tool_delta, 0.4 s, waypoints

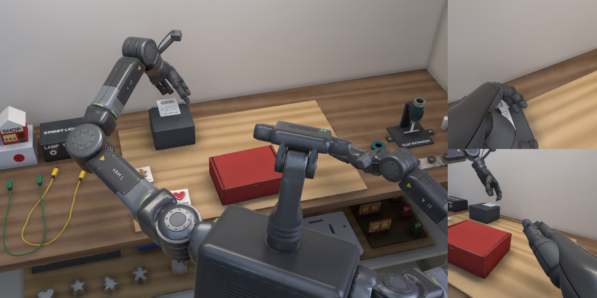R 254 1081 1104, -62 78 7, -33 -34 88, 30, tips 55 104 74, 27 143 96, 4 154 102, -18 145 97, -40 123 85. L -111 1023 1346, 56 79 -26, 12 -39 -91, 52, tips 15 -13 124, 24 -80 125, 6 -80 125, -10 -40 66, -21 -39 59. Base. Camera 1986, 0 67 74, 100 0 0

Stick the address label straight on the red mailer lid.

R528495512503510499500t500500500i500500500m500499500r500500500l500500500 L457451462494510483500t500499500i500500500m500499500r500500500l500500500 B500500500
